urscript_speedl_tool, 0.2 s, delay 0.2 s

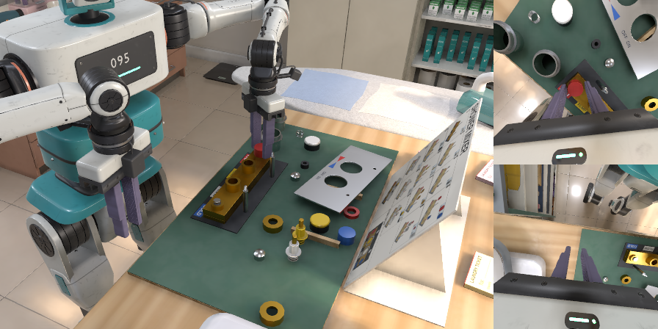R -209 590 658, 0 100 0, 44 0 90, 26. L 41 701 1073, 0 100 0, 49 0 -87, 45. Base. Camera 762, 0 57 82, 100 0 0

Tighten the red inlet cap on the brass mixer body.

speedl(in_tool([0.000, 0.000, 0.000, 0.00, 0.00, 0.00]), a=5) # right
rq_move(202) # right
speedl(in_tool([0.001, 0.000, 0.001, -0.02, -0.01, -2.13]), a=5) # left
rq_move(165) # left
set_base([0.000, 0.000, 0.00])
